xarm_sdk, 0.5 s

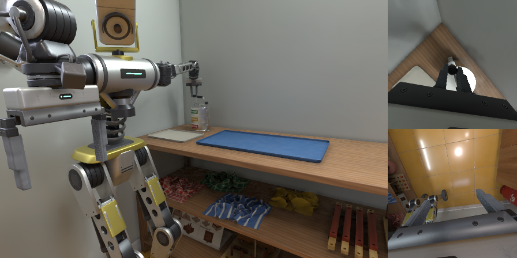R 376 -413 212, 0 0 -100, 0 -100 0, 110. L -136 803 240, -13 20 -97, 86 51 0, 21. Base. Camera 723 -593 332, -52 83 -20, 85 52 -4
right.set_servo_cartesian([376.5, -412.9, 212.0, -180.0, 0.0, 0.0])
right.set_gripper_position(850)
left.set_servo_cartesian([-136.2, 802.7, 239.6, -179.7, -13.8, 120.9])
left.set_gripper_position(158)
base.move(0.0, 0.0, 0.0)

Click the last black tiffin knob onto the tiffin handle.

right.set_servo_cartesian([376.5, -413.0, 212.1, -180.0, 0.0, 0.0])
left.set_servo_cartesian([-135.4, 803.1, 214.2, -180.1, -14.1, 121.0])
left.set_gripper_position(0)
base.move(0.1, 0.0, 0.0)
